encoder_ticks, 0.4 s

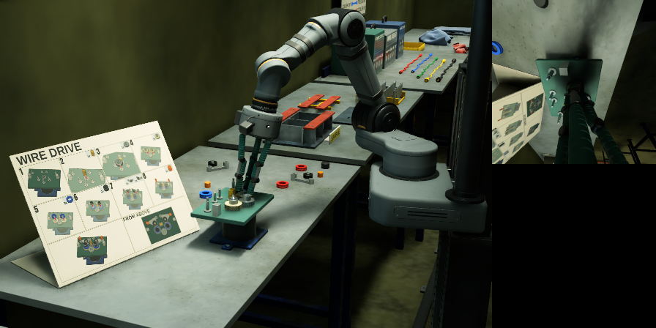R joints 54 -98 21 101 -16 52 93, 464 154 122, 19 14 -97, -85 -46 -24, 21. Torso joints 716. Base. Camera 181 1736 699, 17 -94 -31, -98 -18 1
2668,936,2282,3195,1862,2643,3101,21,716,0,0,2048

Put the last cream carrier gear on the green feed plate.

2649,954,2259,3177,1843,2697,3078,56,716,0,0,2048
